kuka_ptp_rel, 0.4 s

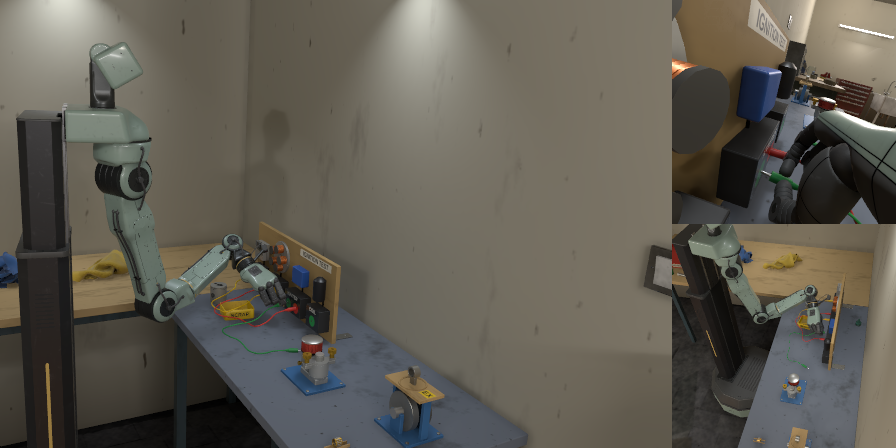R joints -36 10 105 -62 -108 100, 561 98 53, 44 -20 -88, 11 -96 27, 0, tips 22 42 129, 26 66 131, 8 55 75, -13 52 67. Torso joints 585. Base. Camera 2 -1784 830, 35 90 -24, 94 -35 7

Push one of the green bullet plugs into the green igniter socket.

PTP_REL {A1 0.11, A2 0.18, A3 -0.14, A4 0.02, A5 0.09, A6 -0.06}
SET_thumb({thumb_x 0.6, thumb_y 7.2, thumb_z -5.0})
SET_index({index_x 1.6, index_y -6.9, index_z -5.6})
SET_middle({middle_x 0.0, middle_y -1.0, middle_z 1.1})
